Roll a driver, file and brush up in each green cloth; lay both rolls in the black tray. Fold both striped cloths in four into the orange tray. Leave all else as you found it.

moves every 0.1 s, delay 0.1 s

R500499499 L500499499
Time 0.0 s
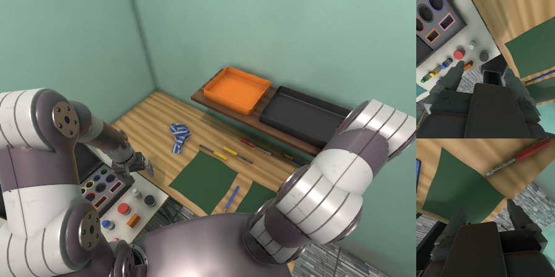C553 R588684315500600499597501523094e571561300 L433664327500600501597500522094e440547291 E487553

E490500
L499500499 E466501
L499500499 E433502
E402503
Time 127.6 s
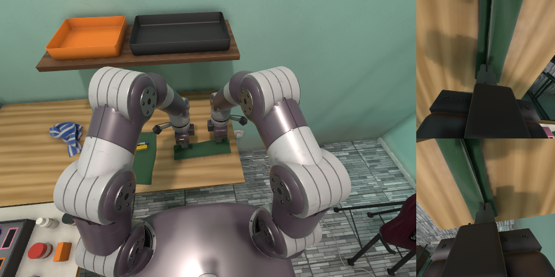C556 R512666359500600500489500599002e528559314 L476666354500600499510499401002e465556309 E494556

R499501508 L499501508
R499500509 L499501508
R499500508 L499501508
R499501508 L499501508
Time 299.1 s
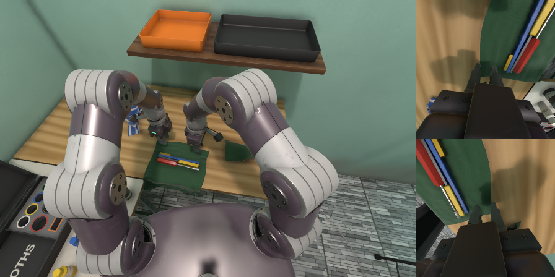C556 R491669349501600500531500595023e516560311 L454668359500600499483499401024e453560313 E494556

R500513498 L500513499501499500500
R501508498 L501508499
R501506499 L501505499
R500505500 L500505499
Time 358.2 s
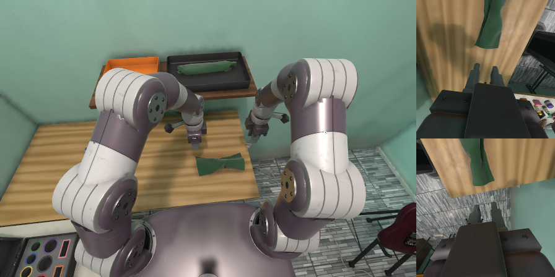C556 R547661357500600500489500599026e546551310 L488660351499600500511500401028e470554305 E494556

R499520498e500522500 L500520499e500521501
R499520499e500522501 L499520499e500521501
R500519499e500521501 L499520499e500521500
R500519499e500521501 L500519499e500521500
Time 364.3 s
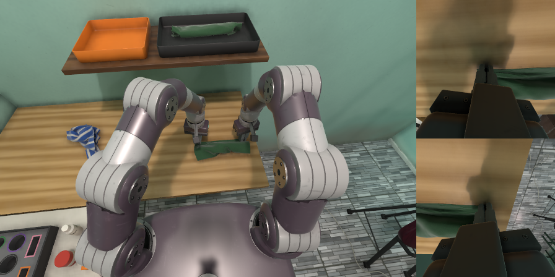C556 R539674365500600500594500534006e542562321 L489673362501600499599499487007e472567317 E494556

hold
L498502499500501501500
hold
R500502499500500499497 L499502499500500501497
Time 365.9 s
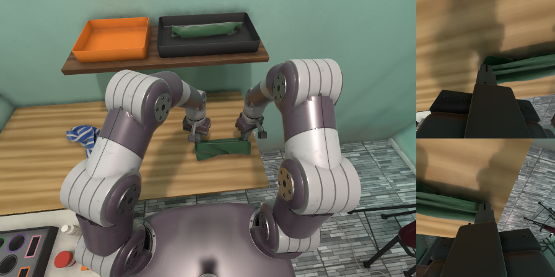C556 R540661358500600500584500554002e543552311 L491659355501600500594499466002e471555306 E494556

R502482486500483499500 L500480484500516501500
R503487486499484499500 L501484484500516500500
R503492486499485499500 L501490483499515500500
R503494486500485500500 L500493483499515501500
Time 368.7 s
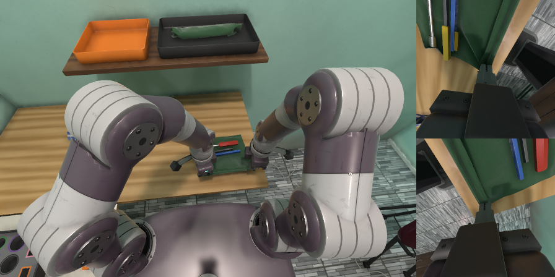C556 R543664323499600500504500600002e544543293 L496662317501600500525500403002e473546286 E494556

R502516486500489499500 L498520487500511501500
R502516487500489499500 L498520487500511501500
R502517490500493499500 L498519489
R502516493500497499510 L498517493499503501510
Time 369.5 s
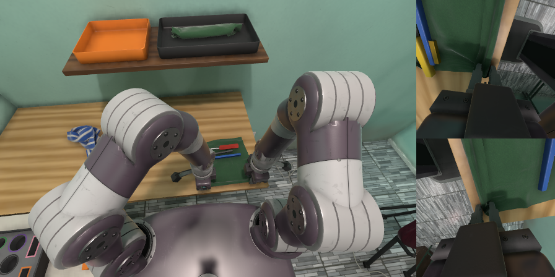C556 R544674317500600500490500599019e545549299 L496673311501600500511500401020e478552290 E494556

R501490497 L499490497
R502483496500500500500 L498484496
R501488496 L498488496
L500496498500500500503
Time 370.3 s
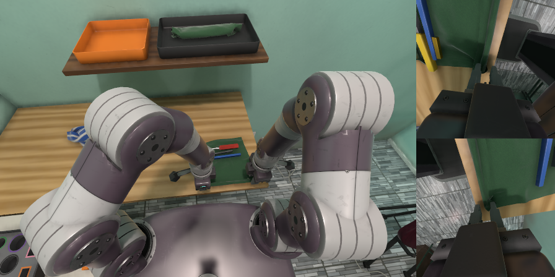C556 R545669315500600500490500599022e545545294 L496668310501600500511500401023e476549286 E494556

R495491508500500500509 L495492508500500501493
R491484517500500500518 L490485516
R489482520 L488483519500500500494
R488484521500499500511 L488484521500500500493
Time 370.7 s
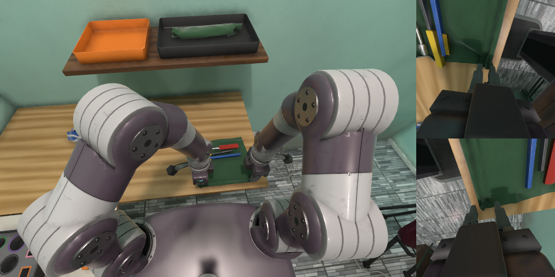C556 R542664321500600500490500599040e543543292 L493663316500600500511500401009e472546287 E494556

R483491526 L487492524
R478497531500499501510 L486499528501499500500
R476500534500498501500 L486502530501498500500
R475501533501498501511 L485503530
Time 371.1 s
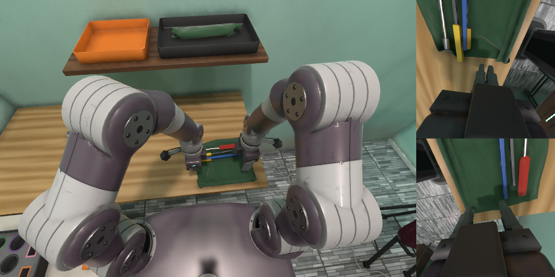C556 R533662334500600499487501599061e539545299 L487662328500600500512500401008e468547292 E494556

R475500533501498500500 L485502530500498501500
R475500533501498500510 L486502530501498501497
R475500533 L486503530501498500500
R477500531500499501500 L487502528
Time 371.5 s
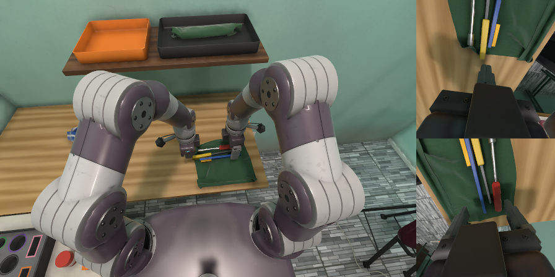C556 R522662349501600500485500599082e533550308 L480663341500600500515500401000e466551300 E494556

R486500519 L492501516
hold
R500499499
hold
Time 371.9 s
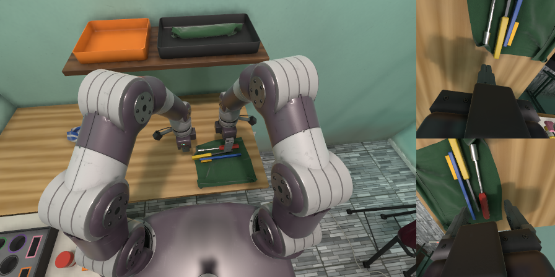C556 R519662354500600499484501599082e532552311 L478663346500600500515500401000e465553303 E494556

hold
hold
R500499500 L500499501
R500499500
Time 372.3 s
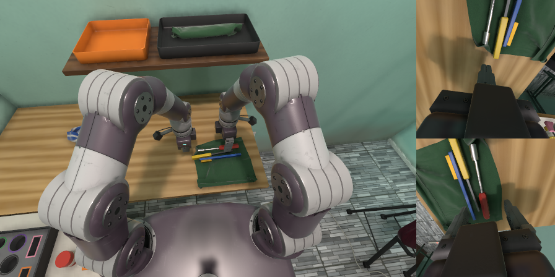C556 R519662354500600500484500599082e532552311 L478663346500600500515500401000e465553303 E494556

hold
L500500499
hold
hold
R501500497 L499509489500499500500
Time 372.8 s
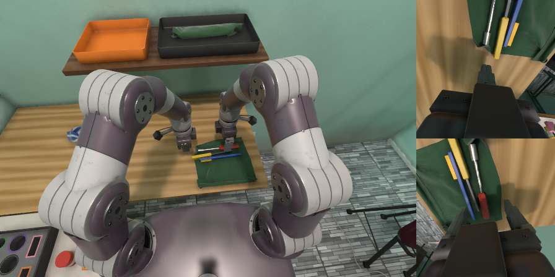C556 R519662354500600500484500599082e532552311 L478663346500600500515500401000e465553303 E494556

R501500494501500500497 L498518480
R501499493 L499517485
R501499494 L499512494
R501500494 L499510499
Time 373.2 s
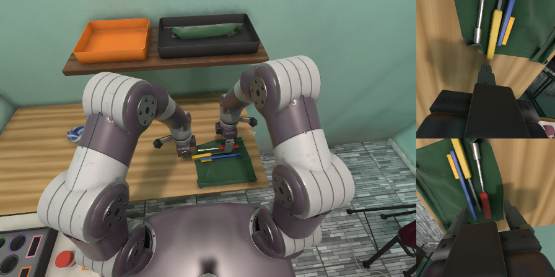C556 R519662353500600501484499599079e532551310 L478670341500600500516500401000e466555304 E494556

R501500494500500500497 L501509501
R501500493 L505506500
R501500493 L509501500
R501500494 L510499501
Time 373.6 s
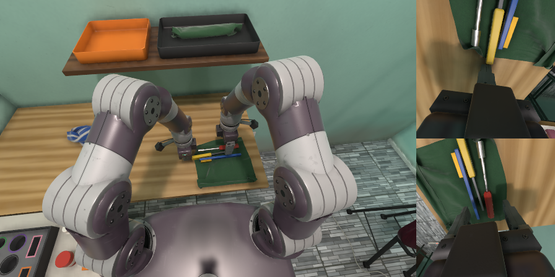C556 R520663350500600501484499599076e532550308 L479674341500600500516500401000e468557305 E494556

R501500494 L511499502
L511499502
R500499498500501500497 L510499501
R500499499500501500497 L510499501
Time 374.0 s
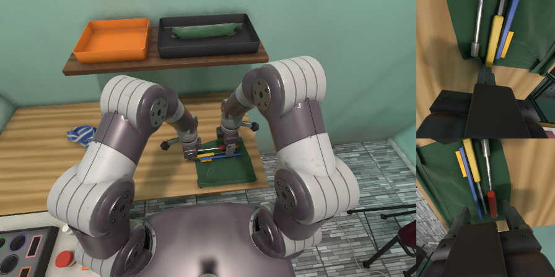C556 R520663348500600501484499599076e532550308 L484673342500600500516500401000e470558306 E494556

L510499501
L503496500
L496493499500500500507
L493487500500501500500
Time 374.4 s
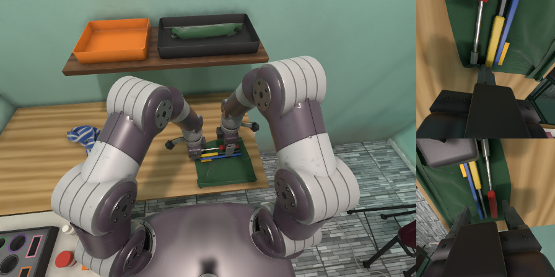C556 R520663348500600501485499599073e532550307 L486672342500600500516500401000e471558305 E494556

L495481503500503500510
L496478504500504500500
L496479504500503500500
L497487502
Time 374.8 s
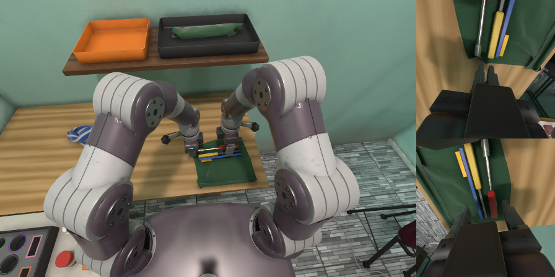C556 R520663348500600501485499599073e533550308 L484664344500600500512500401010e468553302 E494556

hold
hold
hold
R499507499 L500499505500501500504
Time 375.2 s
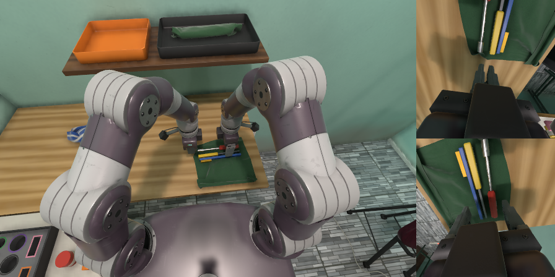C556 R520663348500600501485499599073e533550308 L484662344500600500512500401010e468552302 E494556

R499515499 L500499510500501500509
R499518500 L499499512
R499517499 L499499512501500500504
R499512499500500500500 L499499512
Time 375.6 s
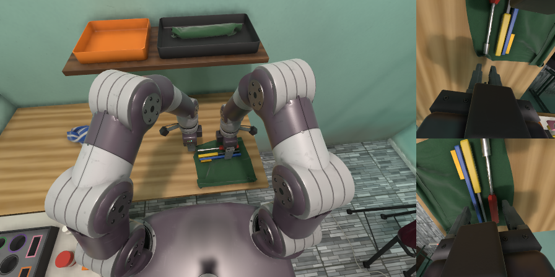C556 R520670348500600500485500599073e531554312 L484662350500600500511500401023e468554304 E494556

R499508499 L499498511
R500507499 L500498506
R500507499
R500504499
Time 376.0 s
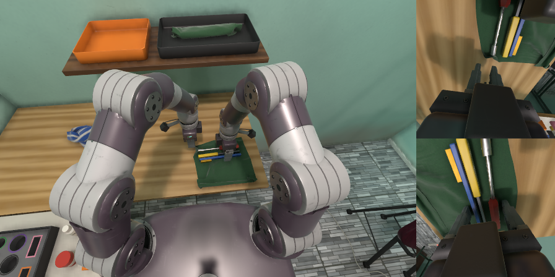C556 R520674348500600500485500599073e530557314 L484662353500600500511500401023e468555306 E494556

hold
hold
hold
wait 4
R500499499500500500492
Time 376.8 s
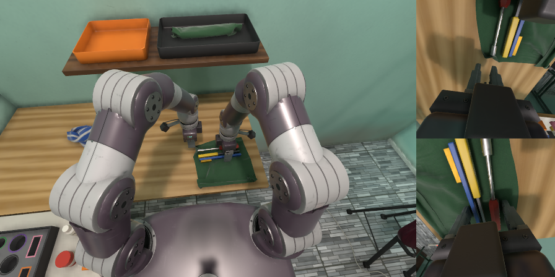C556 R520675348500600500485500599073e530557314 L484662353500600501511501401023e468555306 E494556

hold
R500499499500500500497
hold
hold
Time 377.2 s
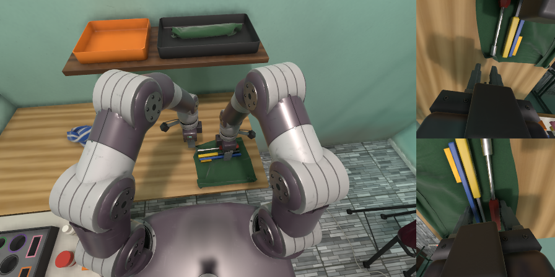C556 R520675348500600500485500599062e530557314 L484662353500600501511501401023e468555306 E494556

hold
R499499499500500500492
hold
hold
hold
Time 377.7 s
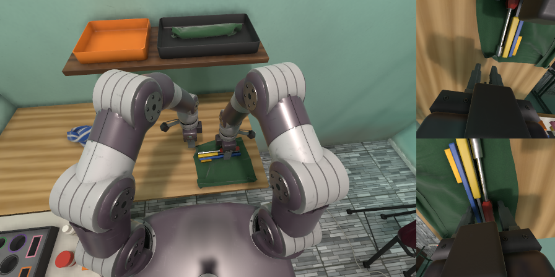C556 R519675348500600500485500599054e530557314 L484662353500600501511501401023e468555306 E494556

R500499500500500500492
hold
R500499499
hold
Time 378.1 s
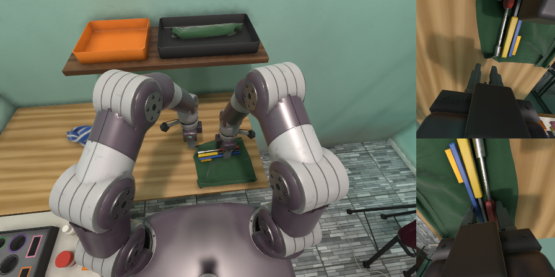C556 R519675348500600500485500599046e530557314 L484662353500600501511501401023e468555306 E494556

R500499499500500500492
hold
R500499500501500500497
hold
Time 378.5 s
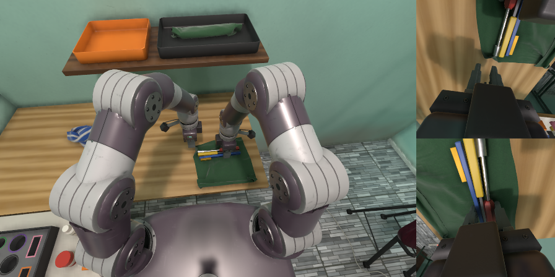C556 R520675348500600500485500599039e530557314 L484662353500600501511501401023e468555306 E494556

R500499499500500500492
hold
hold
hold
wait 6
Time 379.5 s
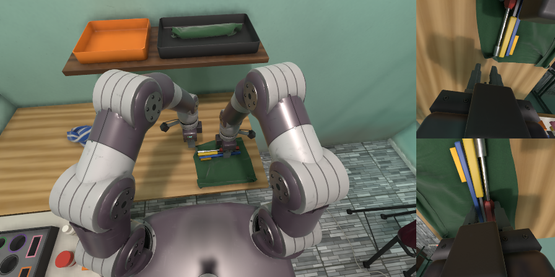C556 R520675348500600500485500599038e530557314 L484662353500600501511501401023e468555306 E494556

hold
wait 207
R500497499
R500495499
R500494499
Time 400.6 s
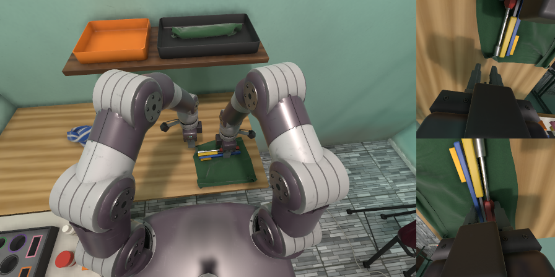C556 R520674348500600500485500599038e530556314 L484662353500600501511501401023e468555306 E494556

R500494498
R502496495500501500500
R504498491500502500500
R505499489500503500500
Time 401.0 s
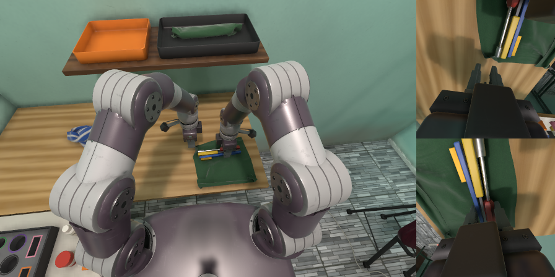C556 R520672347500600500486500599038e531555312 L484662353500600501511501401023e468555306 E494556

R504499489500503500500
R502501494
R501503498 L499500500
R500504499
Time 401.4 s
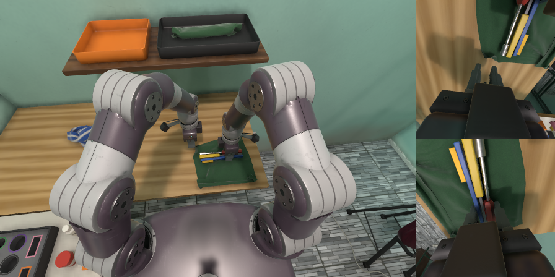C556 R522673344500600500489500599038e531555312 L484662353500600501511501401023e468555306 E494556

R500503499500500500510
R500501499
hold
R499500499500500500495
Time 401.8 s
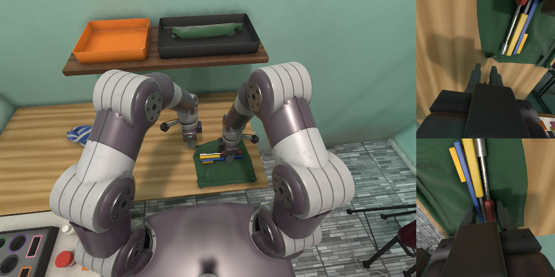C556 R522674344500600500489500599048e531555312 L483662353500600501511501401023e468555306 E494556

L500499499
R500499499
R500499499500500500506
R500499499
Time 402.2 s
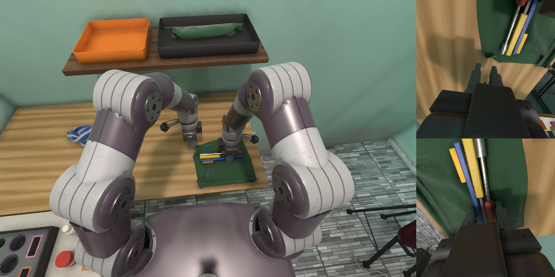C556 R522675344500600500489500599044e531555312 L483662353500600501511501401023e468555306 E494556

hold
hold
R500497499
R500489499
R500480499500500500503
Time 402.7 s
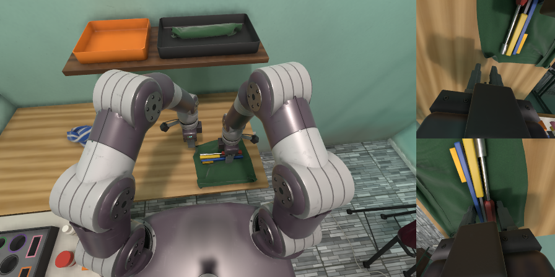C556 R522674343500600500489500599049e532554311 L483662353500600501511501401023e468555306 E494556

R500476499
R500477499
R500486499
hold
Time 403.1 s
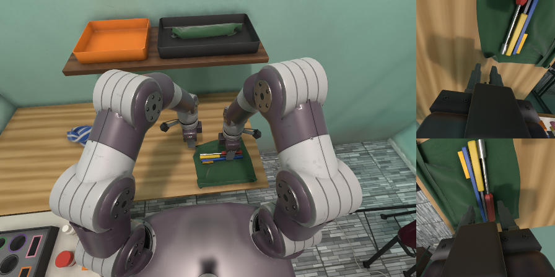C556 R522664344500600500489500599052e533549306 L483662353500600501511501401023e468555306 E494556

hold
hold
hold
hold
R504499509500500500492 L502500500500495500504
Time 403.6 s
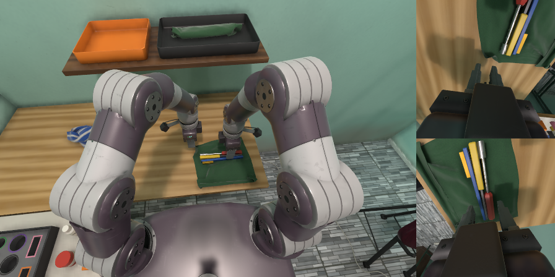C556 R522664344500600500489500599052e533549306 L483662353500600501511501401023e468555306 E494556

R509499518 L503501500500490500508
R511500521500500500492 L503501501500489500500
R511500521 L503501501500489500505
R510499521501500499492 L503501500500489500500
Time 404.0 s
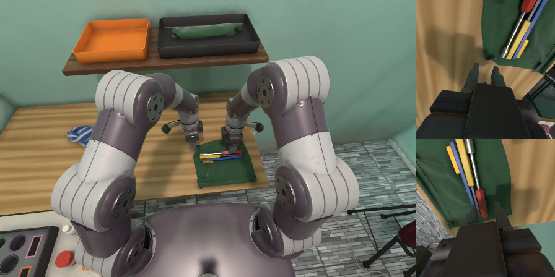C556 R526664351500600499489501599039e535551311 L485663354500600500524500403036e469556307 E494556

R510499521 L503500500500489500504
R510499520501500500492 L503500500500489500500
R510499519 L503501500500489500500
R506499511
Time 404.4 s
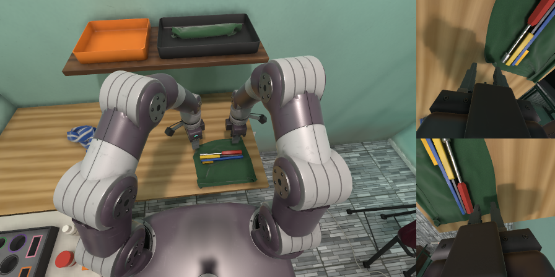C556 R530664361500600500489500599023e538554316 L486663354500600500541500409040e470557307 E494556

R502499503
hold
hold
hold
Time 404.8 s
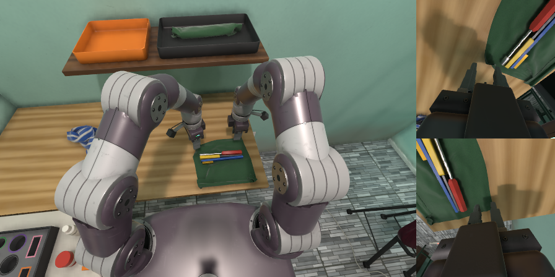C556 R531664363500600500489500599023e538555316 L486663354500600500544500410040e470557308 E494556

R499499500
hold
hold
R500499499
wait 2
L506501498500506500492
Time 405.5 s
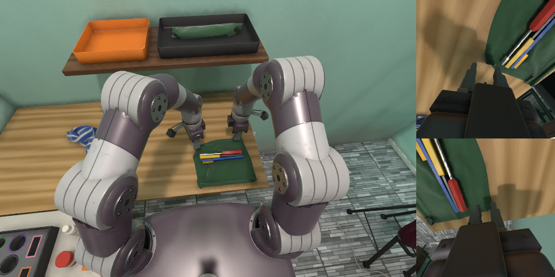C556 R531664363500600500489500599023e538555316 L486663354500600500543500410040e470557307 E494556

L512504497500513500500
L514505497500515499492
L514505497500515499500
L515505497501516500492
